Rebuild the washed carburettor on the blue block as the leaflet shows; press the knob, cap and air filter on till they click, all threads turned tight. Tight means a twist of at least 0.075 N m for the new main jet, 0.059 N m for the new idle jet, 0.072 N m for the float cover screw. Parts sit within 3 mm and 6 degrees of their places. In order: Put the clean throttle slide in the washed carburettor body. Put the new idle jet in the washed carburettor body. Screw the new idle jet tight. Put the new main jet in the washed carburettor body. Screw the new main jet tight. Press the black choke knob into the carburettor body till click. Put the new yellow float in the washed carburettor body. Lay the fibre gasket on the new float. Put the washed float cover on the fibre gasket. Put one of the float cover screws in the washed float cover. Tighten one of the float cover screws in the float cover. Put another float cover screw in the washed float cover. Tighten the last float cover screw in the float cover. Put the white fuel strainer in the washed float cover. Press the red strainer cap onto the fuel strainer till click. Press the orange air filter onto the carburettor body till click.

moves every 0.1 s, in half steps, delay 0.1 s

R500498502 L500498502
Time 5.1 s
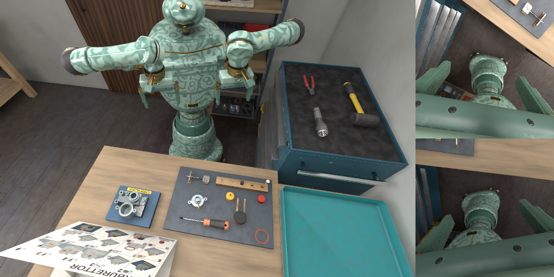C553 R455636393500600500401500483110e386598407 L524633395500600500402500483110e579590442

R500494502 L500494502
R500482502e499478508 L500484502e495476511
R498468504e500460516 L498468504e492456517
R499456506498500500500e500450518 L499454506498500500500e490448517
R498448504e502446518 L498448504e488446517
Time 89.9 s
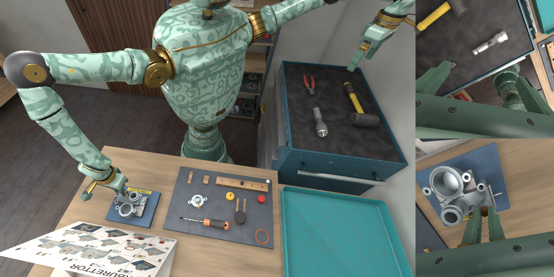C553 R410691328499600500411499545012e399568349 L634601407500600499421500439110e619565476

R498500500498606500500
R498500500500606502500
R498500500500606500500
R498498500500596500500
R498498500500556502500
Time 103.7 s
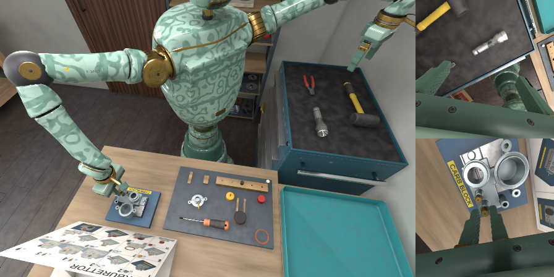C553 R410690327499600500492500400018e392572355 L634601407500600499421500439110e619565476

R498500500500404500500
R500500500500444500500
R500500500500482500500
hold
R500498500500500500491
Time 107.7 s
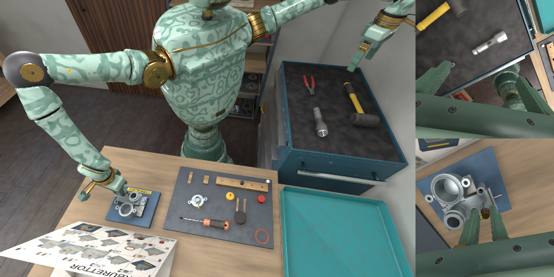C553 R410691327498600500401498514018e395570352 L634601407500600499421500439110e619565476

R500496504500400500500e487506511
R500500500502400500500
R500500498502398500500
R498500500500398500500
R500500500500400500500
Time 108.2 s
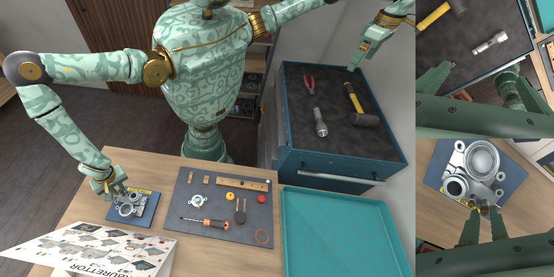C553 R410690328499600500433499425018e393571354 L634601407500600499421500439110e619565476

R500502500500400500500
R500502500500400500500
R500502500500398500500e491508509
R500500500500398500500
R500500500500410500500
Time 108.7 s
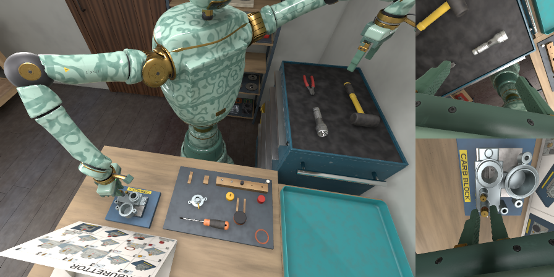C553 R411691327499600500524500403018e391573356 L634601407500600499421500439110e619565476

R498500500500448500500
R498500500500484500500
hold
R500498500500500500491
hold
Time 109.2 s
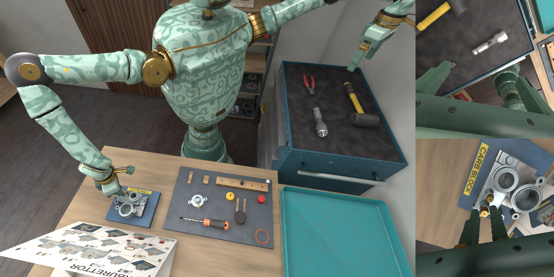C553 R410691328499600500546501411013e391573356 L634601407500600499421500439110e619565476

R500500500
R500500500500500500495
hold
R500500500500500500504
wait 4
R500500500500528500500
R500500500500554500500
R500500500500560500500
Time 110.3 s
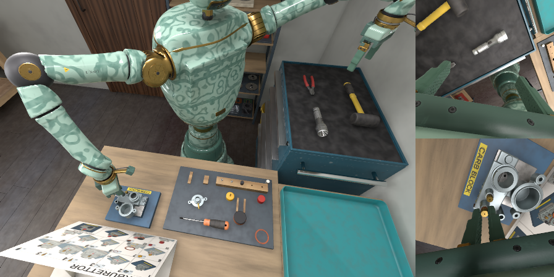C553 R410691328499600501533501406012e391573356 L634601407500600499421500439110e619565476

R500500500500558500500
R500500500500558500500
R500500500500558500500
R500500500498558500500
R500500500500498500500
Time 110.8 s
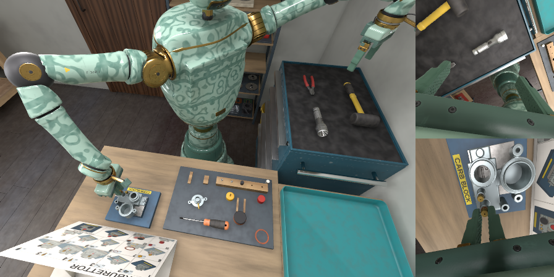C553 R410691328499600501477500403012e392572355 L634601407500600499421500439110e619565476

hold
hold
hold
hold
R498500500500532500500
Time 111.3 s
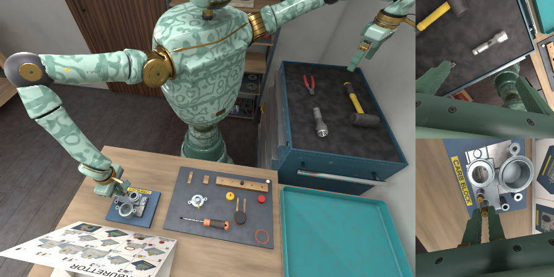C553 R410691328499600501483501401012e392572355 L634601407500600499421500439110e619565476

R498500500500566500500
R500500500500578500500
R500500500500580500500
R500500500500580502500
R500500500500578502500
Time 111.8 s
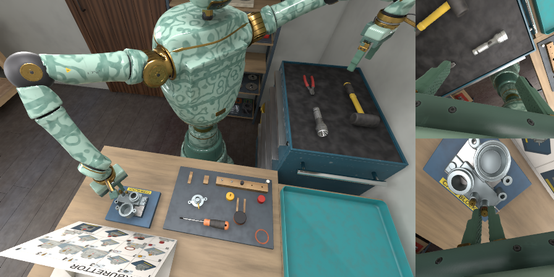C553 R410691328499600501423500436013e394571353 L634601407500600499421500439110e619565476

R500500500500578500500
R500500500500580500500e500498500
R498500502500580500500
R500500502498578500500
R500498500500578500500
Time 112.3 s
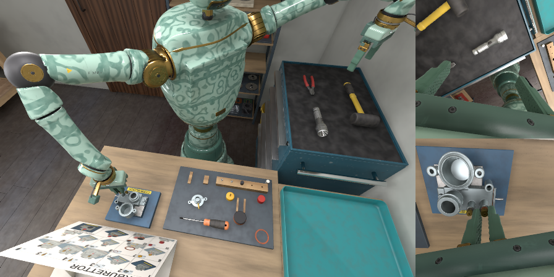C553 R410691328499600501400499506013e395570352 L634601407500600499421500439110e619565476

R500498500500580500500
R500500500500580502500
R498500502500578500500
R498498500500578500500
R498498500500572502500
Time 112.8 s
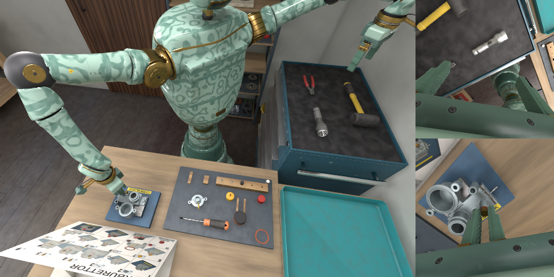C553 R410691328499600501431499573012e397569350 L634601407500600499421500439110e619565476

R498500500500546502500
hold
hold
R500498502500500500500
hold
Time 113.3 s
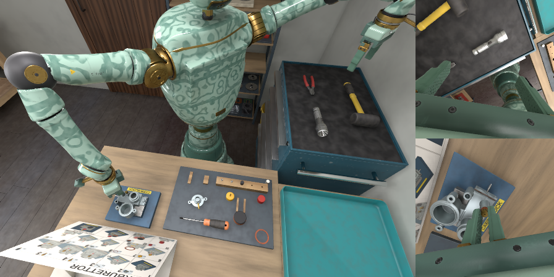C553 R410691327499600501447499585012e399569349 L634601407500600499421500439110e619565476

R500498502500500500510
R500498502500500500506
hold
hold
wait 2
R500476500
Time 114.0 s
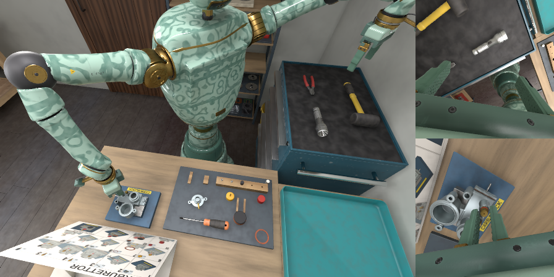C553 R410691328499600501448499585018e399568349 L634601407500600499421500439110e619565476

R500450500
R500430502
R498422500
R498432500
R500452502
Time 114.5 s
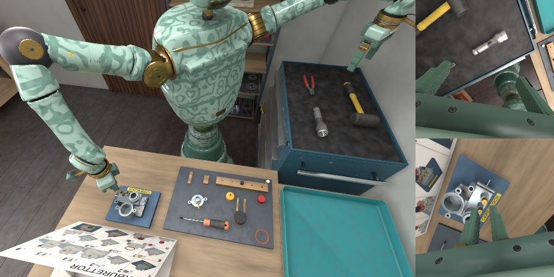C553 R410675327499600500448499585018e400555359 L634601407500600499421500439110e619565476

R500476500
R500494500
hold
hold
hold
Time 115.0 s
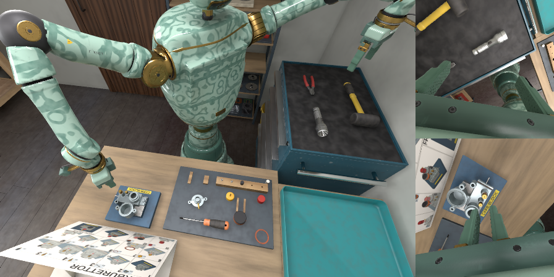C553 R410670328499600501448499585018e400553361 L634601407500600499421500439110e619565476

R502502502500498500500
R507508505504496500500e490512499
R513514511508492499500e484522498
R521522514510486497500e481530492
R530530517512482497500e479542486
R536536521514478497500e476554482
